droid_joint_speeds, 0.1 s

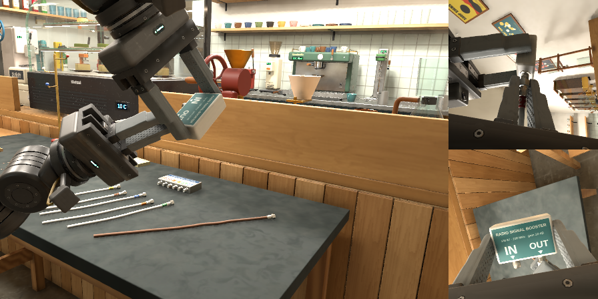R joints 143 0 -121 125 -69 9 117, 489 -136 295, 51 -30 -81, -85 0 -53, 69. L joints 12 -7 -23 117 -33 -8 75, 481 -91 278, 46 -78 44, 69 0 -72, 11. Torso joints 693. Camera 130 -407 352, 82 52 -23, 54 -84 4

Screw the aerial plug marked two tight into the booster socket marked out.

[0.00, 0.00, 0.00, 0.00, 0.00, 0.00, 0.00, 0.46, 0.59, 0.34, -0.21, -0.91, -0.22, 1.67, -1.50, 1.00, 0.000]
